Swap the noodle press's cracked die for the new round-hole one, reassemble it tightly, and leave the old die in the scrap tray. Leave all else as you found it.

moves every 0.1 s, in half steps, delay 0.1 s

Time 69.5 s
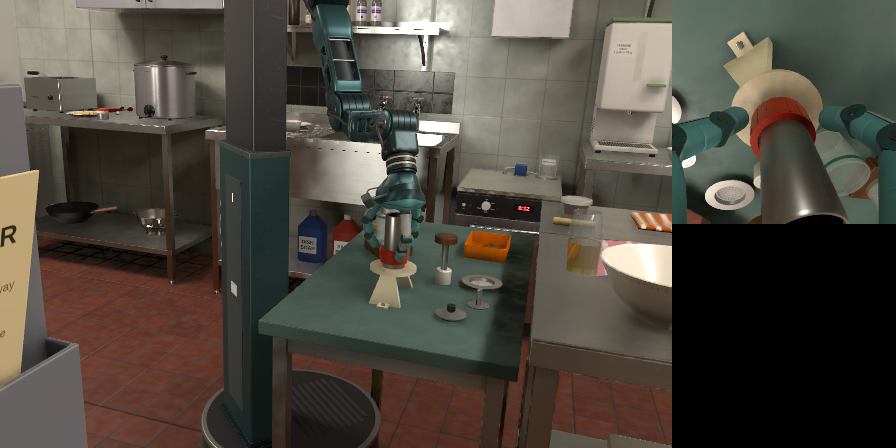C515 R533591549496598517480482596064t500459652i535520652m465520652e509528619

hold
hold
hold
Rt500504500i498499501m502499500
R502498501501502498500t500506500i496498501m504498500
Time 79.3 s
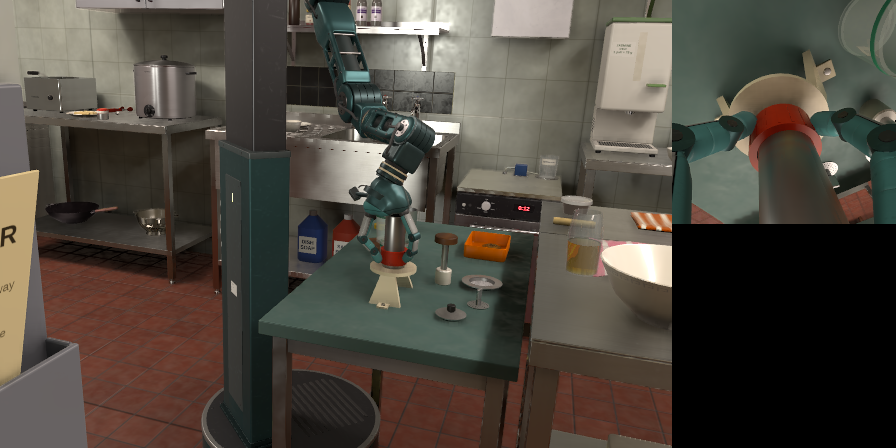C515 R533593550517598502597483516049t500467651i528516651m472516651e515522611

R501498503501612498500m520488491
R501498503500612500500
R502498501500612500500t500518494i479487491m520488492
R502498501500612500500t500517494i480487491m519488492
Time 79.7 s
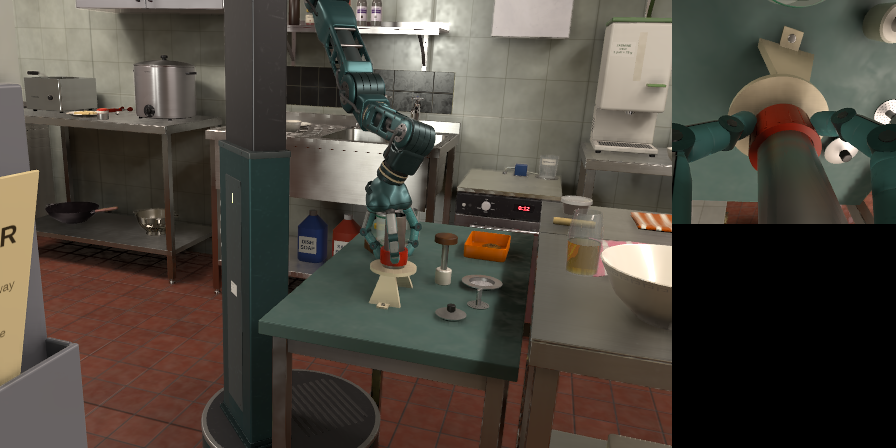C515 R533593550512598487571483431049t500467651i528516651m472516651e516514604

R502498501500612500500
R502498501500612500500
R502498501499612497500i480488492m519488492
R503498499498612499500
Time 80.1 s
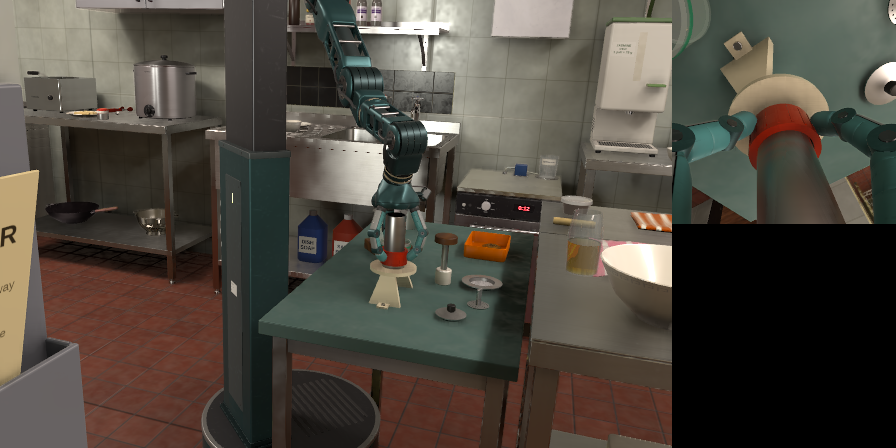C515 R533593550500599483508483402049t500467651i528516651m471516652e514513602

R503498499498612499500
R503498499498612499500
R501498498500612500500
R501498498500612500500i481488491m518489492
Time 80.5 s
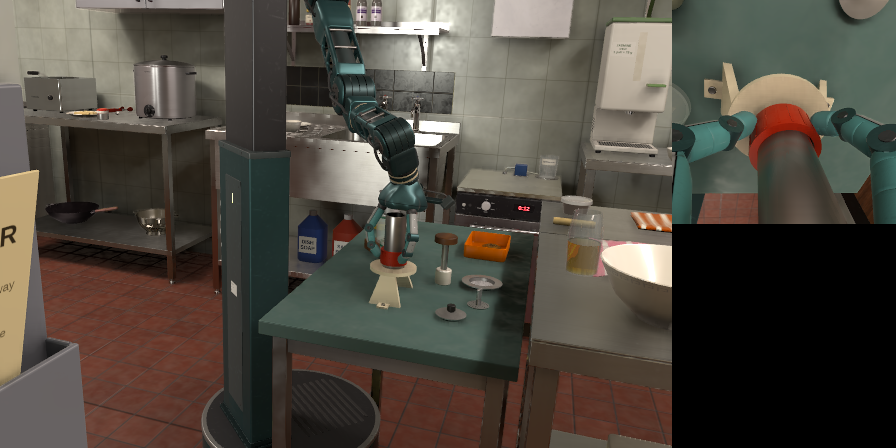C515 R533593550486598489426482435049t500467651i528516652m471517652e510520607

R501498498498614499500
R501498498498612499500t500516495i481488492
R501498498500612500500
R501498498500612500500
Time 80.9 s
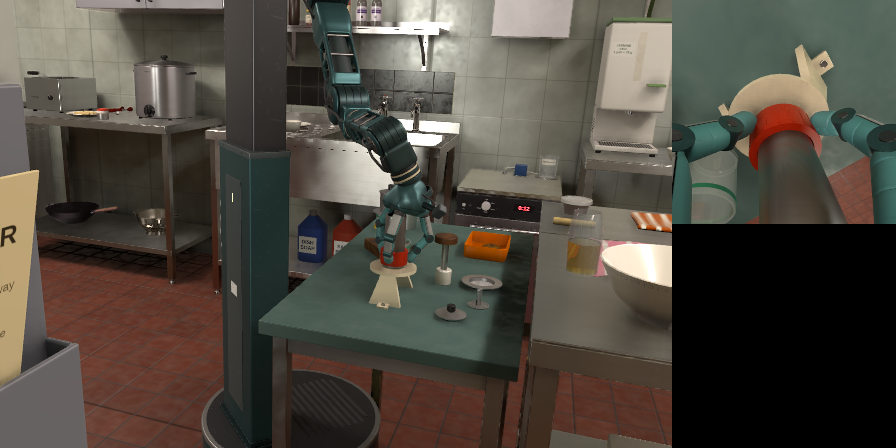C515 R533593550483598502402483510050t500467651i528516652m471517652e508525613

R498498499499612502500i481488492m518489493
R498498499499608502500i482488492m517489493
R500498500500586500500t500515495i482488492m517489493
R500498500498560499500i483488492m516489493
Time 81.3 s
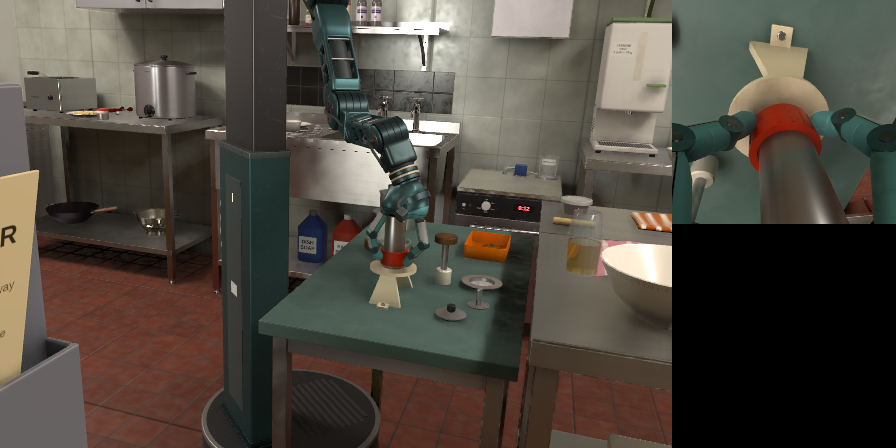C515 R533593550488598513432482571050t500467652i528516652m471517652e508528617

R500498500500530500500i483488493m516490494
Rt500514496i483489493m515490494
Ri484489493m515490494
R502498501500500500500i484489493m515490494
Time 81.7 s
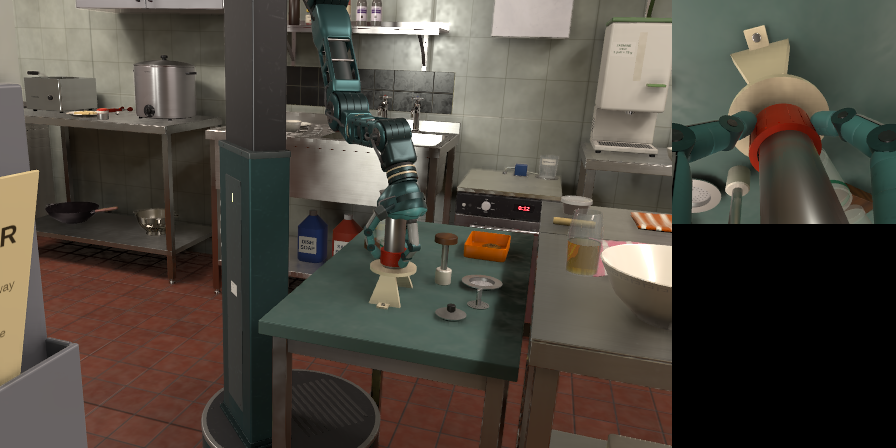C515 R533593550493598516454483587050t500467652i528516652m471517652e508528618

Ri484489493m515490494
Rt500510497i488492496m511493496
Rt500503499i496497499m504497499
R502498501502498501500t500499500i501500500m499500500
Rt500499500m499501500
